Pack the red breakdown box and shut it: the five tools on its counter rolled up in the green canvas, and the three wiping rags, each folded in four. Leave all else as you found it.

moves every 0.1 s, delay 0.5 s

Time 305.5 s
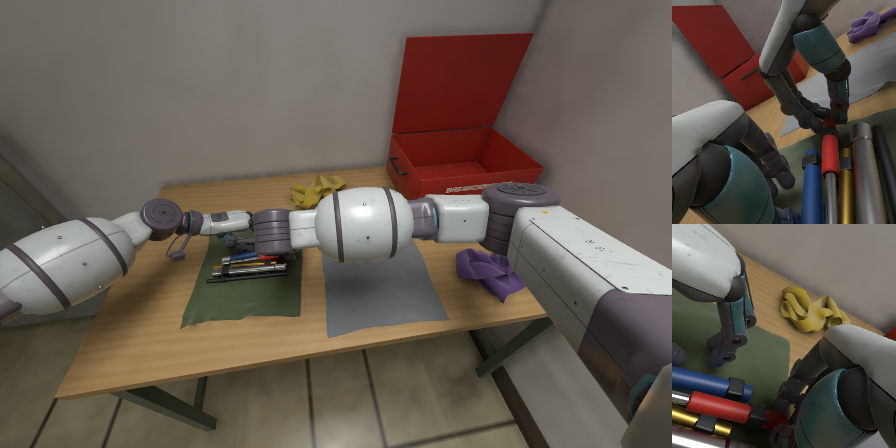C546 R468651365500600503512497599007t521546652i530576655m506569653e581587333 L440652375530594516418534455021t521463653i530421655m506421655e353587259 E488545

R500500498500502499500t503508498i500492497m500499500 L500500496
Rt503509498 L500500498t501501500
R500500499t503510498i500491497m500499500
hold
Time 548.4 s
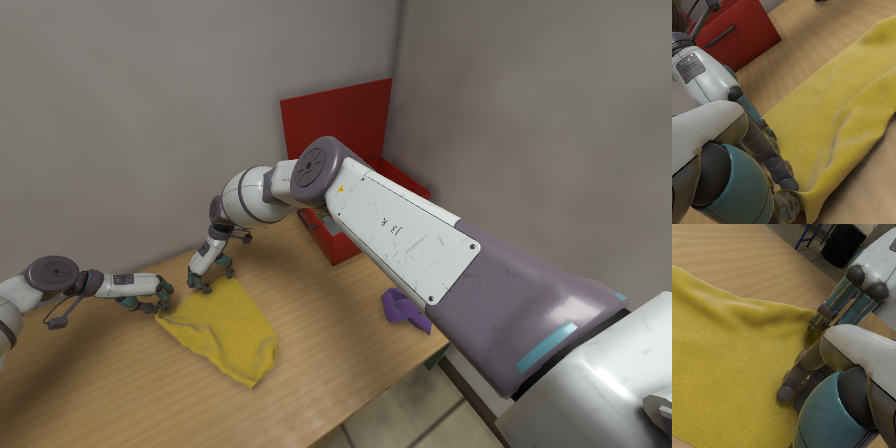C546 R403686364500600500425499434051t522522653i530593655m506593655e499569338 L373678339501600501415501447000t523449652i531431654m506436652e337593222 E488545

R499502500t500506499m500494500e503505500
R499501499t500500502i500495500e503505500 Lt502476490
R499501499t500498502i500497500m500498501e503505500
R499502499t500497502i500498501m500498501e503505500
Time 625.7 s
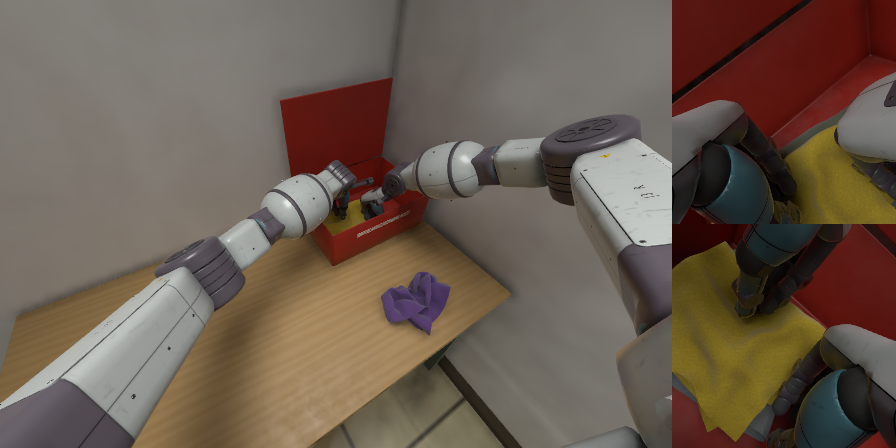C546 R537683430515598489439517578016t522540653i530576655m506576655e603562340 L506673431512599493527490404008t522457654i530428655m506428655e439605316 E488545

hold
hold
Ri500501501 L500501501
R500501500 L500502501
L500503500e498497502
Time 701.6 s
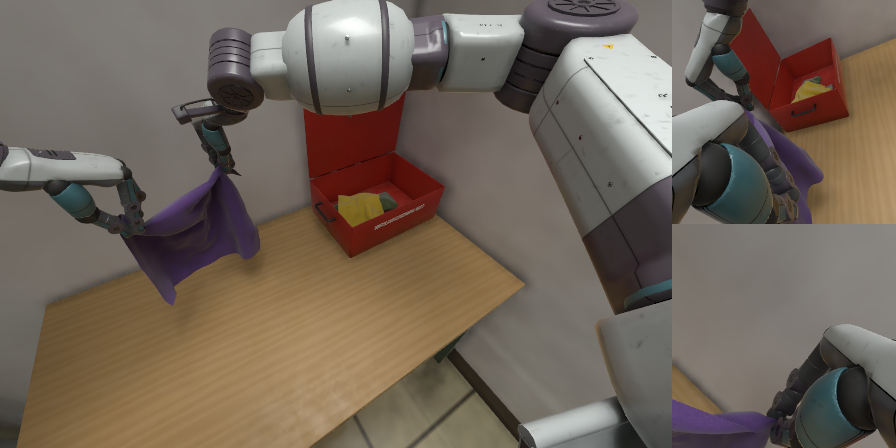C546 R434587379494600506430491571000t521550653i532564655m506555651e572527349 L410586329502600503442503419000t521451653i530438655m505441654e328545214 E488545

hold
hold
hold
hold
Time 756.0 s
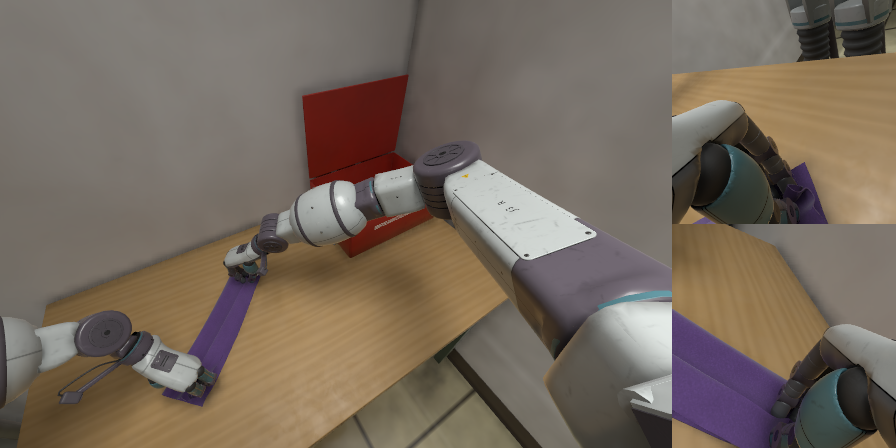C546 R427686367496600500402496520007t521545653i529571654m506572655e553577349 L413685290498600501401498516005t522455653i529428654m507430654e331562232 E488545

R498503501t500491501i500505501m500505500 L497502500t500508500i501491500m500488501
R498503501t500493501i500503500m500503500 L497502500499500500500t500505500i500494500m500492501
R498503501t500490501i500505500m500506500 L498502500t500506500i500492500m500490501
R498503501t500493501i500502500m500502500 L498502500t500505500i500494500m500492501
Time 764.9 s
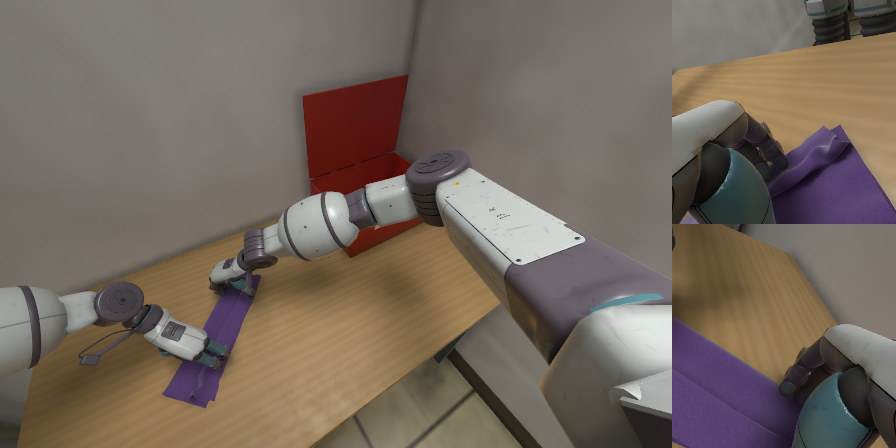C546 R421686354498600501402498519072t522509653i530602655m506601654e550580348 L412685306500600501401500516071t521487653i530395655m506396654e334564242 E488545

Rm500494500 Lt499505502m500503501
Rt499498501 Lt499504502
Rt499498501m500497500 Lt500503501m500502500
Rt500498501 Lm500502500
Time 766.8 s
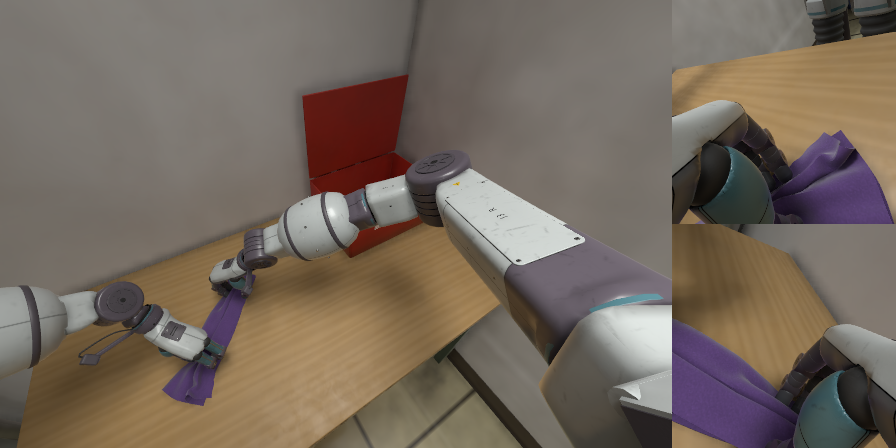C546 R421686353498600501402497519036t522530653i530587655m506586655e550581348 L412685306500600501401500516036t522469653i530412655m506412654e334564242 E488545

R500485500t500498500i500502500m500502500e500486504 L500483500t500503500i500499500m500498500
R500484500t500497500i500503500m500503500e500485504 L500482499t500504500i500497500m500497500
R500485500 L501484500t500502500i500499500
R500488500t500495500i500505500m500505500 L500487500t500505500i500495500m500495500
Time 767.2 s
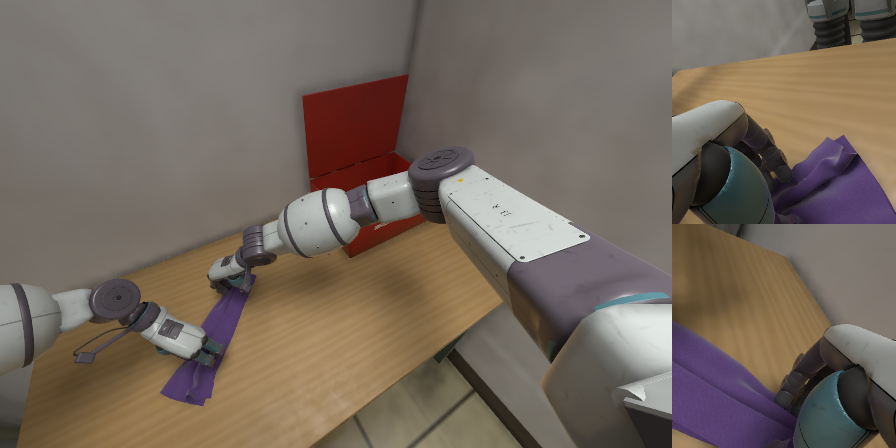C546 R421683353497600501402497519036t522530653i530586655m506586655e551578348 L412681306499600501401499516036t522469653i530412655m506413655e333563240 E488545

R500493500t500495500m500505500 L501492500
R500497500i500503500 L500496500
Rm500501500
hold
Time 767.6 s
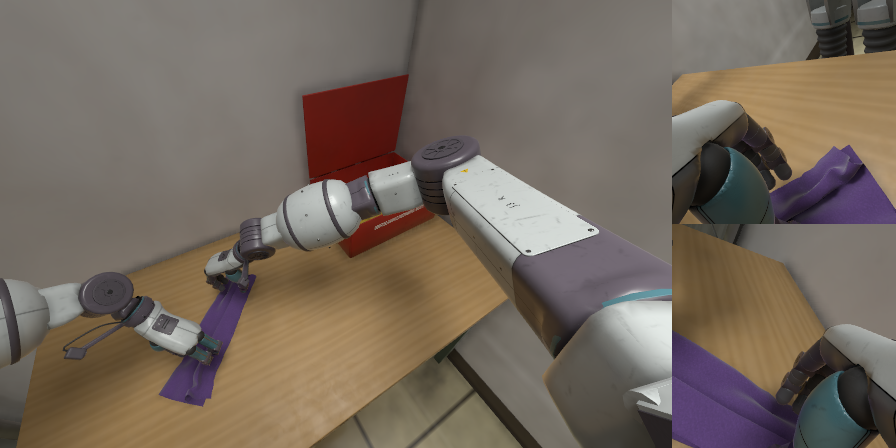C546 R421676353497600501402497519045t521525653i530591655m506591655e552574349 L412675305499600501401499516046t521475653i530409655m506409655e332560237 E488545

hold
R501501500499503500500t500499500i500501500m500501500 L498500504500500498500t500499500i500501500m500501500e501498503
R502501500499507500500 L495499509499500497500t500498500i500502500m500502500
R504501500499512500500t500498500i500502500m500502500 L492498515499500496500t500495500m500501500
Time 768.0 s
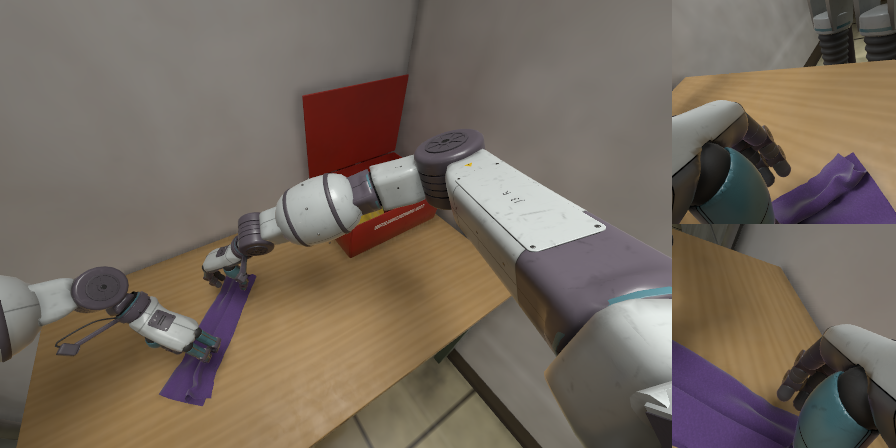C546 R421673353497600501402497519055t521520653i530596655m506596655e553571350 L412671305499600501401499516055t521480653i530404655m506404655e331559236 E488545

R504501499499515501500t500499500m500501500 L492499517499500496500t500491499i500505499m500502499
R505501499498516501500t500497500i500503500m500502500 L492499519500500495500t500498500i500503500m500503500
R505499500499517501500t500499500i500501500m500501500 L492499519499500495500t500495499i500505499
R504500500499517501500t500497500i500503500m500503500e508519495 L493499519499500495500t500501500i500500501m500500501
R503501499499517501500t500499500i500501500m500501500 L494500519499500495500t500499500i500503500m500503500e503504513
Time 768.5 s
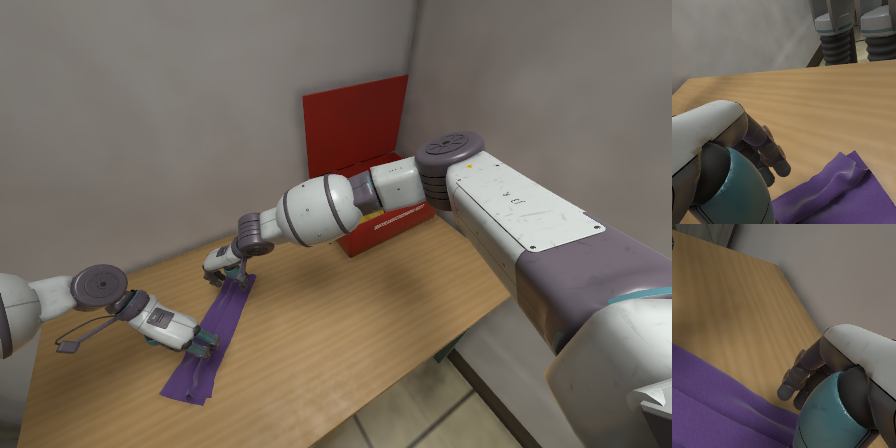C546 R421673354498600500403498524057t521519653i530596655m506597655e554573350 L411671307501600501401501516054t521479653i530405655m506405655e332559237 E488545

R503501500499516501500t500497500i500503500m500503500 L495500519500500495500t500499500i500501500m500502499e504503513
R503500500500516501500t500499500i500501500m500501500 L495500519500500495500t501491499i500506499m500504499
R503500499500516501500t500496500i500504500m500504500 L496499519499500495500t500499500i500503500m500503500
R503502497499516501500t500499500i500501500m500501500 L497502517499500495500t500498501i500504501m500504501
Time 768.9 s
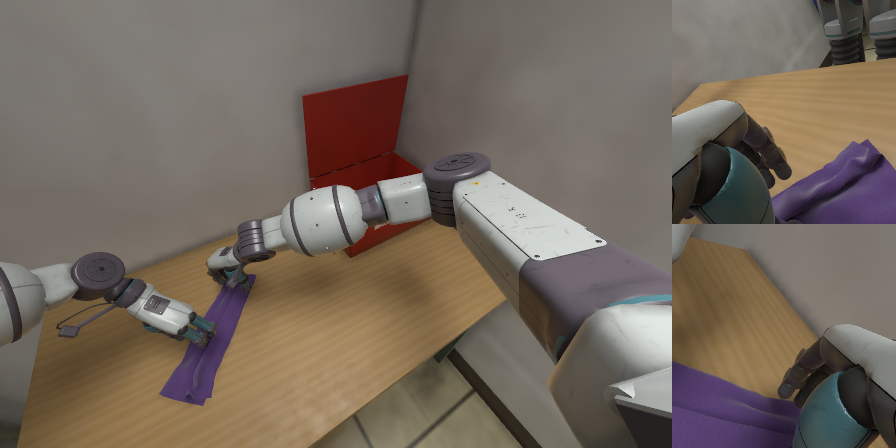C546 R423673354496600498410498544061t521517653i530599655m506599655e558582347 L408670314508600499402508516044t521473653i530409654m506408654e333561240 E488545

R502502498499516502500t501496500i500503500m500503500 L497501518499499495500m500504501
R502501499499517502500t501498500i500501500m500501500 L497501518500499495500t500496499i500503499m500501499
R502502498499517501500t500496500i500503500m500503500e494514495 L498502518499500495500t501485496i500510497m500505498
R501502498499516501500t500499500i500502500m500502500 L499502517500500495500t500498500i500503500m500504500e506506516
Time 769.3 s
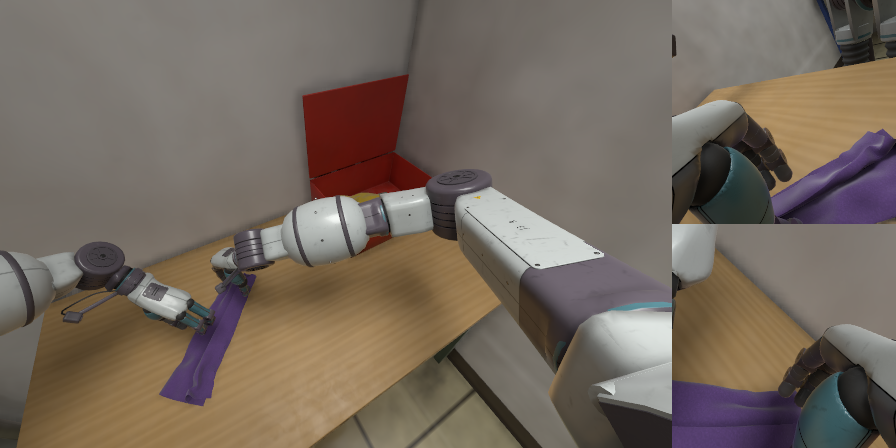C546 R424673354494600498423497563066t521515653i530601655m506601655e560589345 L407669322515599498403515516038t522470653i530412654m506410654e334562245 E488545

R501502499500516501500t500497500i500504500m500504500 L500502517500500495500t499501501i500501501
R501503498500516501500t500498500i500502500m500502500 L500502517500500496500t499503502i500500501m500503501
R501502497500516501500t500497500i500503500m500503500 L501503517499500496500t500501500i500501500m500501500
R501503498500516501500e488512494 L503504517499500495500t501492498i500506498m500503499
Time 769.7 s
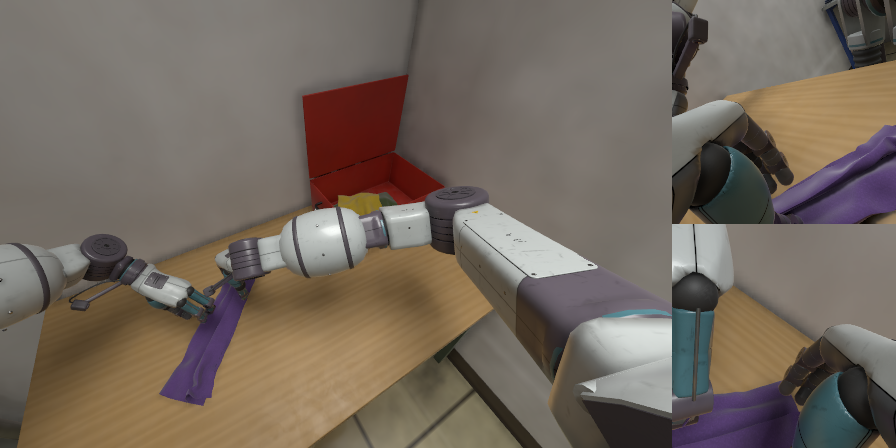C546 R425673353491600498439497580072t521512653i530604655m506604655e560597342 L406670329523597497404523515032t522468653i530416655m506415655e336566250 E488545

R501504498499516501500t500497500i500503500m500503500 L503505518499500495500t500499500i500501500m500501500
R501505499500516501500 L505505519499500495500t500498501i500503501m500504500e511520512
R500506498500516501500t500497500i500502500m500503500 L507506520500500495500m500504500e512526511
R501508498500515501500i500502500 L510509520500500496500t500497500i500504500m500505500e514528511
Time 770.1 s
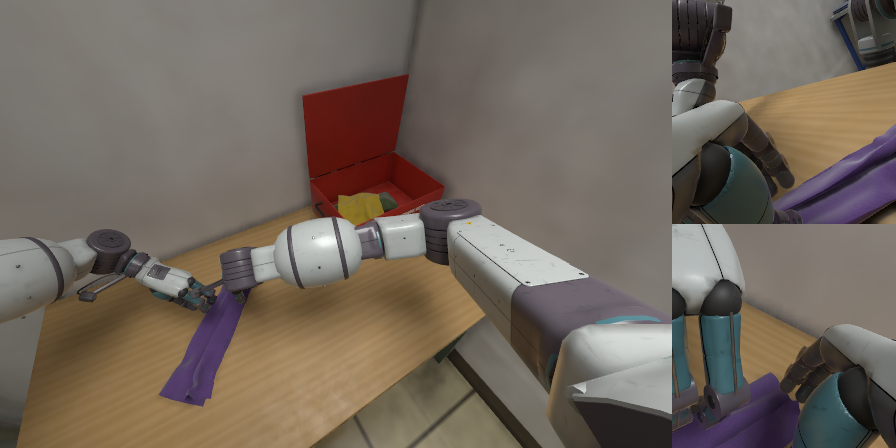C546 R426674352489599499459497591078t521509653i530607655m506607655e558602339 L406670336529596496406530515024t521464653i529420655m506419655e339569256 E488545

R500510498500511501500t500498500 L514512518500500497500i500503499m500501500e515526512
R500513499500507500500 L516513516t500489497i500508498m500503499e514524511
R500515500 L515514511t499498500i501500500m500501500e511518508
R501515500 L511513507t500496499i500502499m500502499
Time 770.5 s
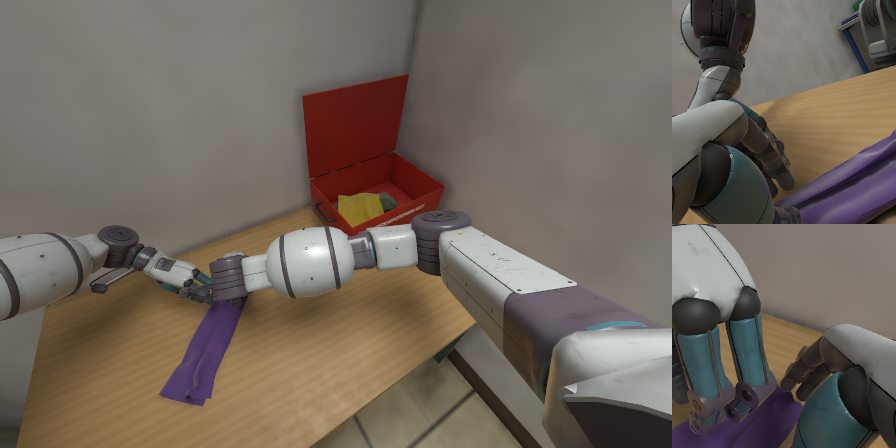C546 R426675352487599500481497598083t521506653i530610655m506610655e554607336 L408672343536593494408536515018t522461653i529423654m506421654e343575262 E488545

R500508500 L505506504t500505502i500496501m500500501
L502503500t501500500i500501500m500500501
L500501499t501494498i500504499m500502499
R500500500 Lt500501501i500499501m500501500
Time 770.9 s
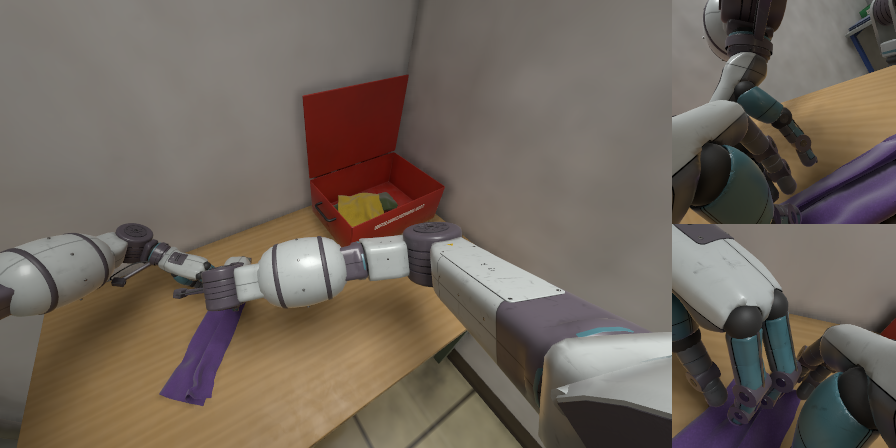C546 R426679351486599502497497600087t521504654i530612655m506612655e550612333 L413676350540591494410541515009t522457652i529429654m506425654e349585267 E488545

Lt499503501i500497501m500499500
Lm500499501
hold
R500500500
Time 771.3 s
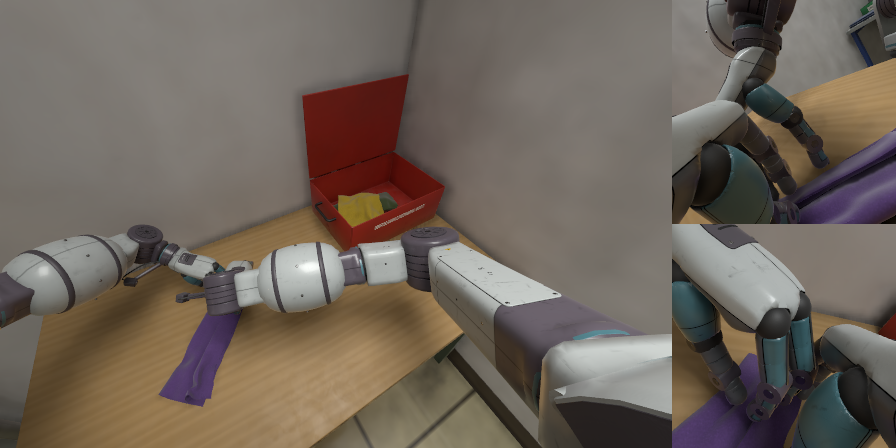C546 R426683351486599502498497600087t521504654i530612655m506612655e549614332 L416679352540591494410541515008t522456653i530428654m506426655e351588269 E488545

hold
R500501500 L500501500
R500502500 L500502500
R500503500 L501503500
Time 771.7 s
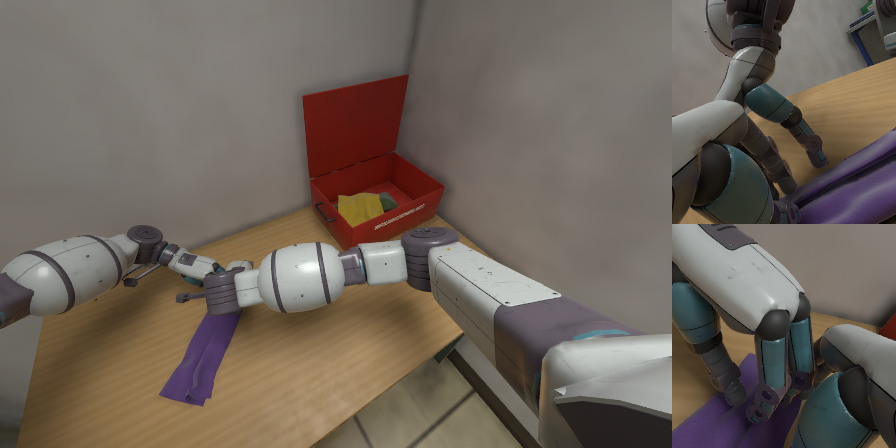C546 R426683351487599502498497600087t521504654i530612655m506612655e550614332 L416679352540591494410541515009t522457653i530427655m506427654e351588269 E488545

R500504500 L501504500
R500505500 L501506500
R500505500 L501506500
R499505500 L501506500
R499504500 L501505500
R500505500e499499500 L501506500
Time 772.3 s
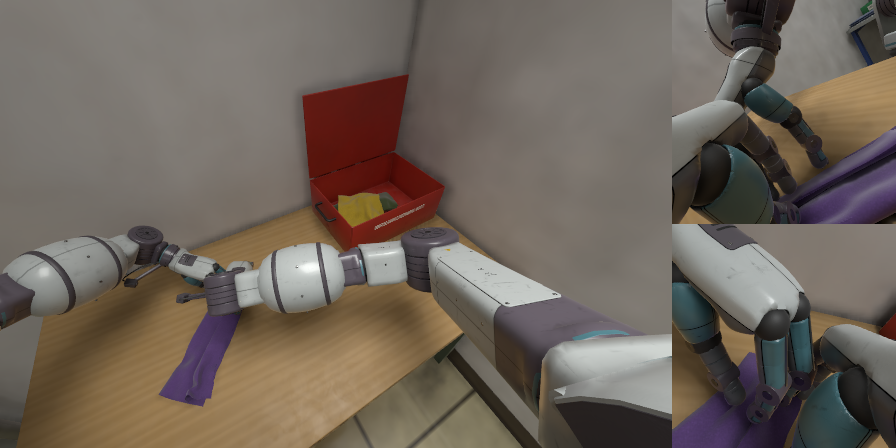C546 R426683351487599502498497600087t521504654i530612655m506612655e550614332 L416680352540591494410541515009t521457653i530427655m506427655e352589269 E488545

R500504500 L501504500
L500503500
Rt500502500m500499500
Rt501506500i500498500m500498500 L500501500
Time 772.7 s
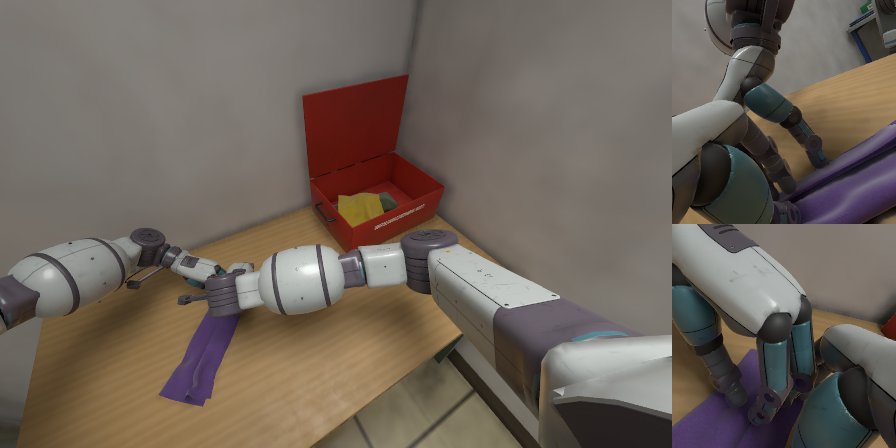C546 R426685351486599502498497600087t521504654i530612655m506612655e549615331 L416682352540591494410541515009t521457653i530427655m506427655e352590269 E488545

Rt501508500i500496500m500497500
Rm500496500
Rt500505500 Lt500501501
Ri500499500m500497500
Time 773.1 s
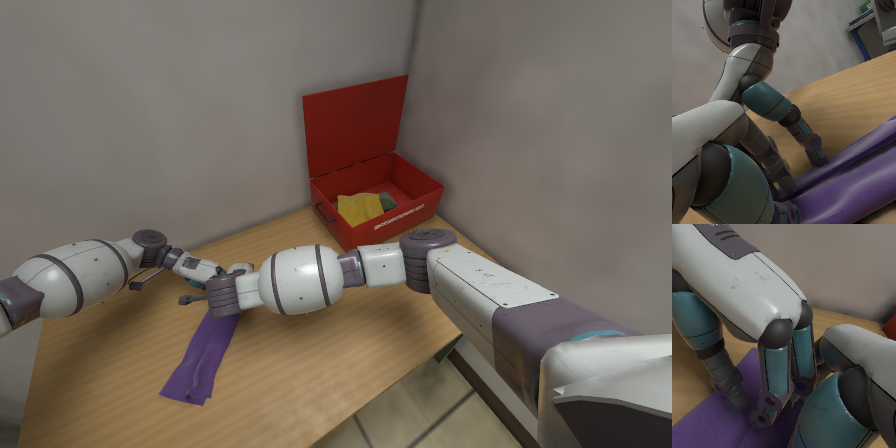C546 R426686351486599502498498600088t521504653i530612655m506612654e549615332 L416684352540591494410541515009t521457653i530427655m506427655e353591270 E488545

Rt500502500m500497500
Rt500501500
L498501501t500502500
L497501501
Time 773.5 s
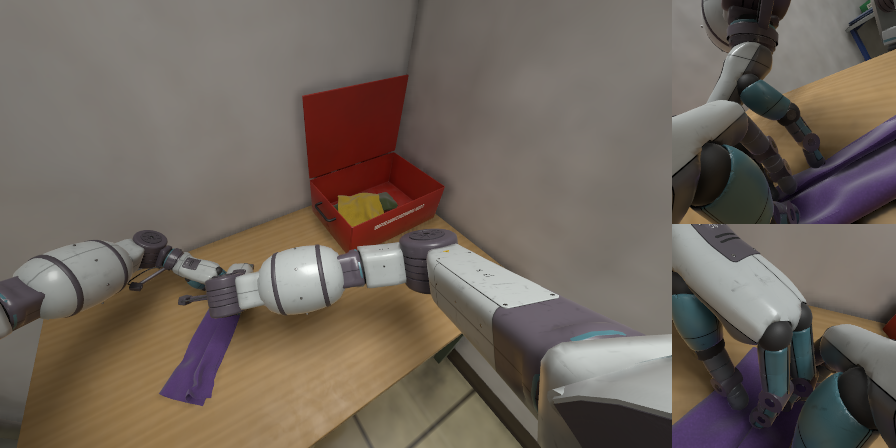C546 R426686351486599502498498600081t522508653i530609655m506610654e549615332 L416684352540591494410541515009t521457653i530427655m506427655e353591270 E488545

L495500501
Rt500501500 L494500501
L492500502
L493500502t501502500
L493500502
L493501501
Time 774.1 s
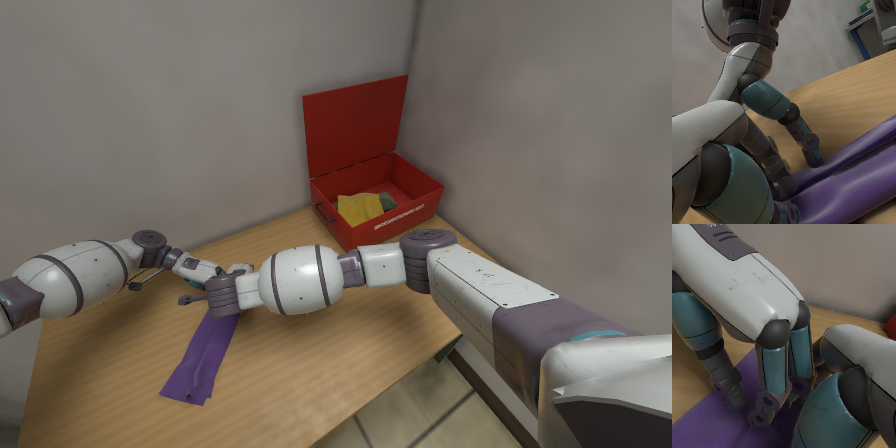C546 R426686351486599502498498600079t522508653i530608655m506608654e549615332 L416684352540591494410541515008t521456653i530427655m506427655e353591270 E488545

L492501501e500497502
L492500501
L492500502
L493501501t499502501
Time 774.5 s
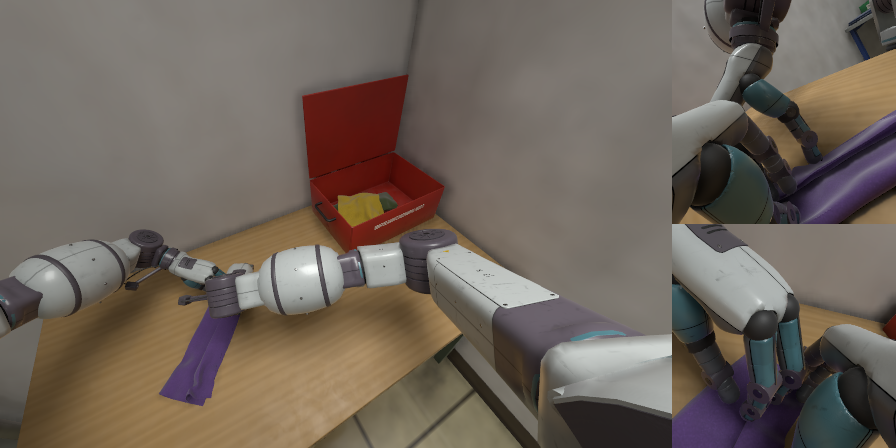C546 R426686351486599502498498600079t522508653i530608655m506608654e549615332 L413684353540591494410541515010t521457653i530427655m506427655e353591270 E488545

L494501501
L495500501
L497501501t499504501
hold
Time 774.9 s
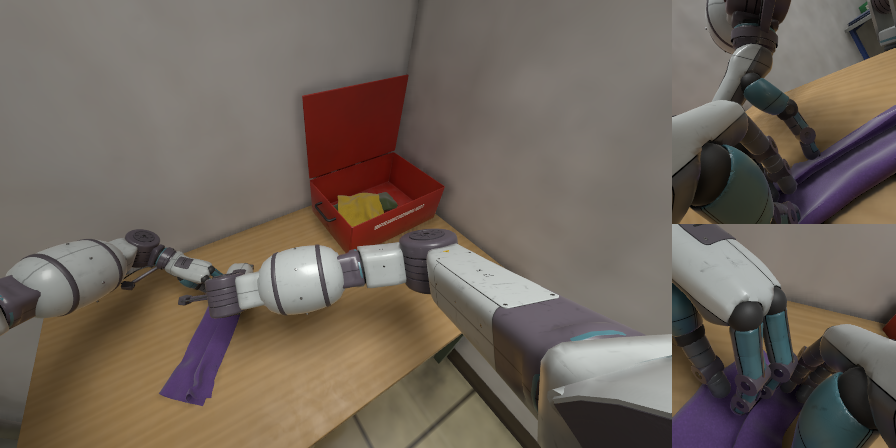C546 R426686351486599502498498600079t522508653i530608655m506607654e549615332 L410684353540591494410541515009t522457653i530427655m506427655e353591270 E488545

hold
hold
Lt500503501
hold
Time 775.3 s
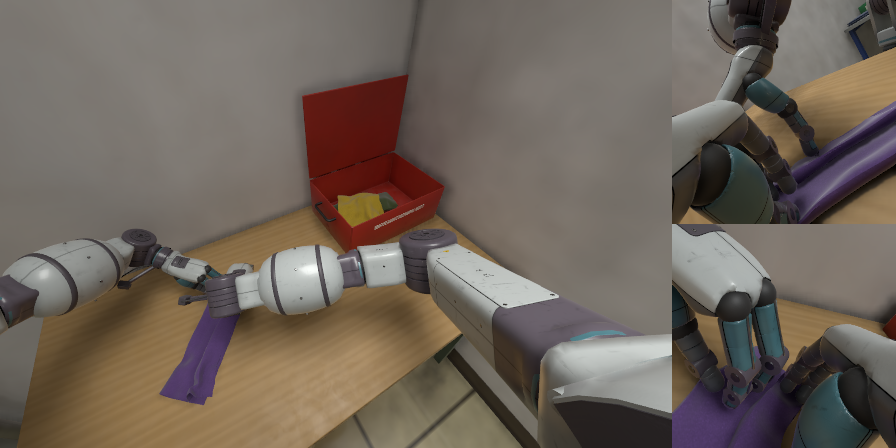C546 R426686351486599502498498600078t522509653i530608655m506607654e549615332 L408684354540591494410541515008t521456653i530427655m506427655e353591270 E488545

L499501501
L497501501e501504499
L495501501e501507497
L493501501e501507497
L493501501t501504500
L493501502
L494501501
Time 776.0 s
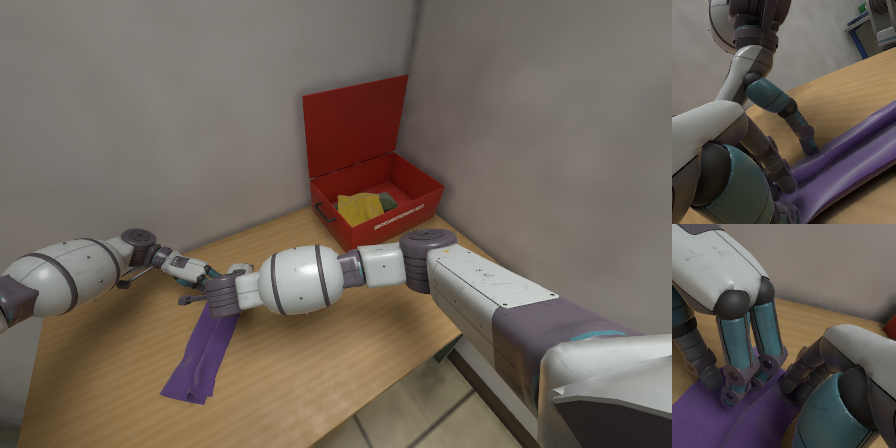C546 R426686351486599502498498600078t522509653i530608655m506607654e549615332 L408684354540591494410541515009t521457653i530427655m506427655e353591270 E488545

L495501501
hold
hold
hold
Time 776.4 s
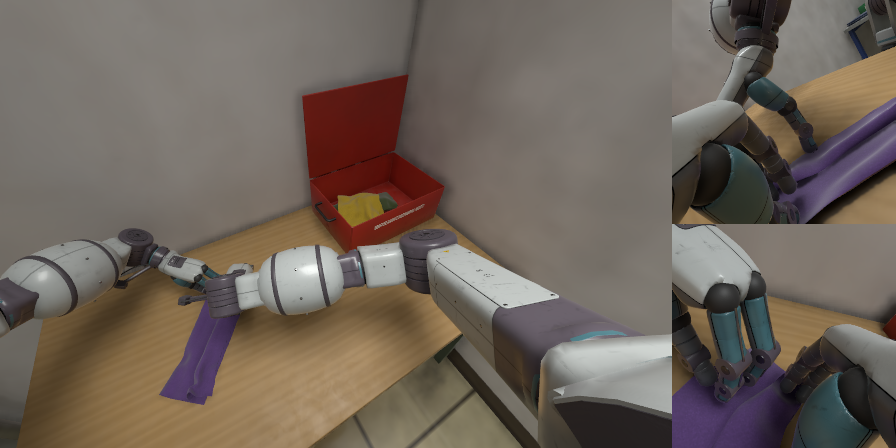C546 R426686351486599502498498600078t522509653i530608655m506607654e549615332 L405684354540591494410541515009t521457653i530427655m506427655e354593269 E488545

L500498500t499503501
L500496500
L499493501
L500492500t500498500
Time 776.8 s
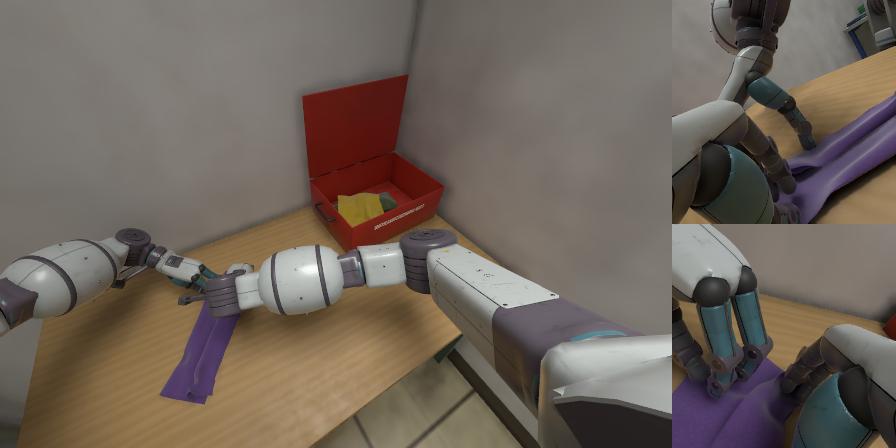C546 R426686351486599502498498600078t522509653i530608655m506607654e549615332 L404684354540591494410541515010t522458653i530427655m506427655e354593270 E488545

L503491498
L507492494
R501503500 L509494492
L509496491
L510499491
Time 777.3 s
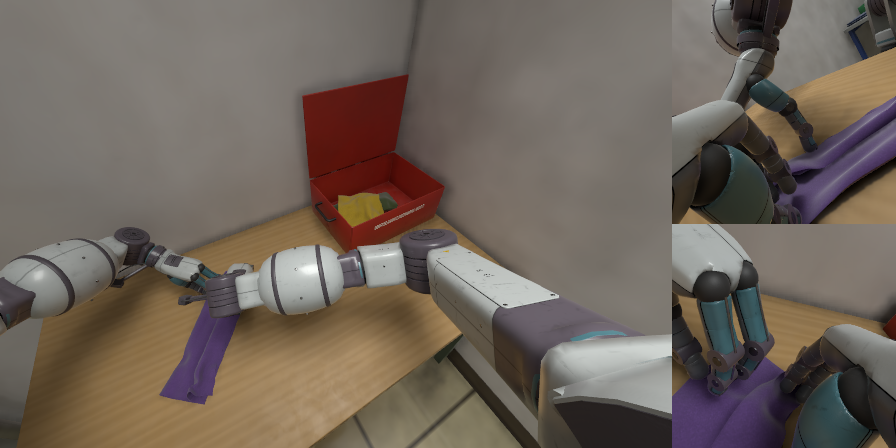C546 R426686351486599502498498600078t522509653i530608655m506607654e549615332 L403682354540591494410541515012t521460654i530427655m506427655e353592269 E488545

L510501491
L510504491
L509505492e498499497
L506507494
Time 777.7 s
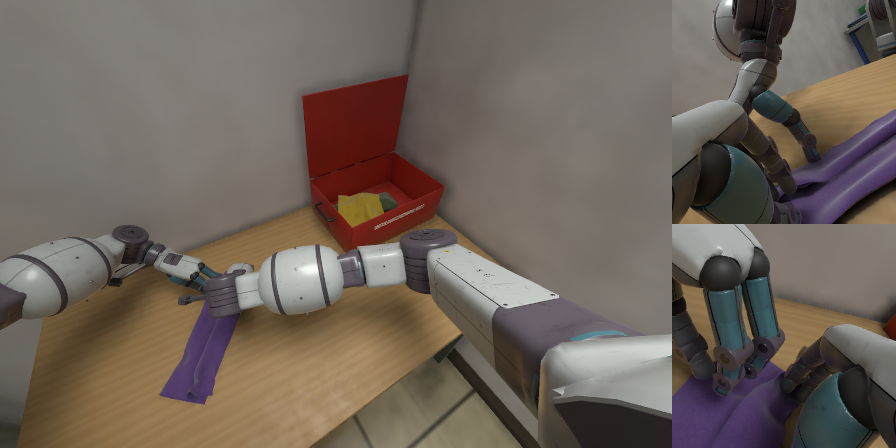C546 R426686351486599502498498600078t522509653i530608655m506607654e549615332 L406679352540592494410540515010t522458654i530427655m506427655e351591266 E488545

L503507497
L501509499
L501508500
L501506500
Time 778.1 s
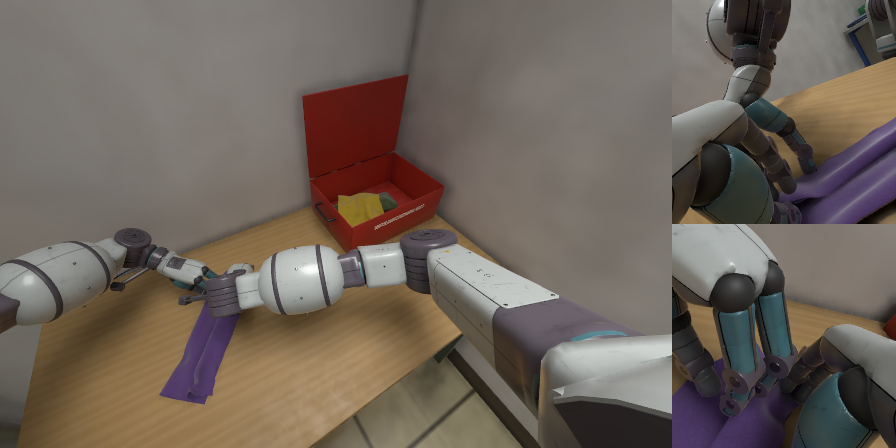C546 R426686351486599502498498600078t522509653i530608655m506607654e549615332 L410679349540592494410540515010t522458654i530427655m506427655e349591263 E488545

L500505500
hold
hold
hold
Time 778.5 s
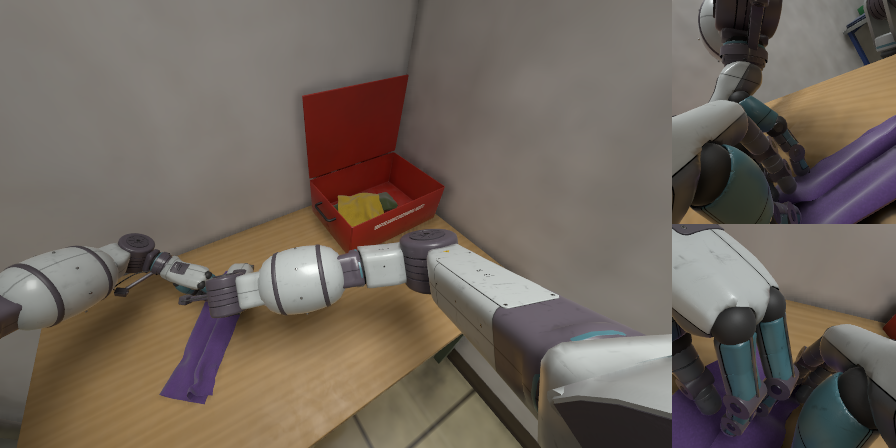C546 R426686351486599502498498600078t522509653i530608655m506607654e549615332 L411682347540591494410541515010t522458654i530427655m506427655e349591263 E488545

L498501501
L496501501
L494501501
L494501501
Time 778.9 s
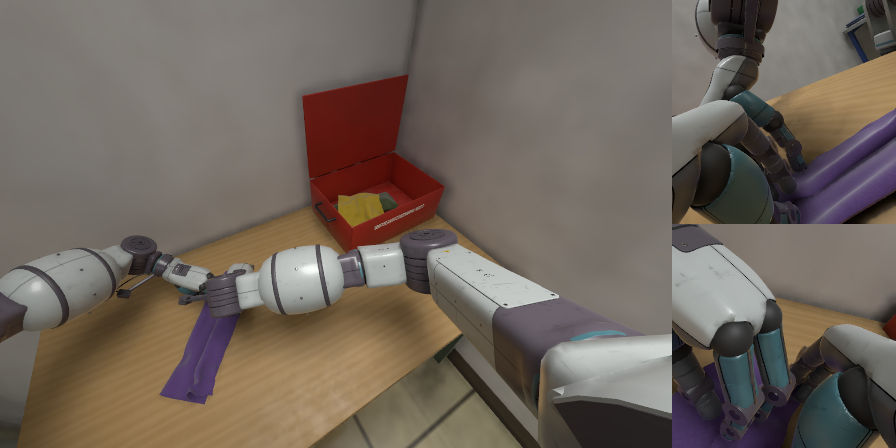C546 R426686351486599502498498600078t522509653i530608655m506607654e549615332 L412684347540591494410541515009t522457653i530427655m506427655e350592264 E488545

L493500501t499501500
L493500502t499502500
L492500502
L493501502
L493501501
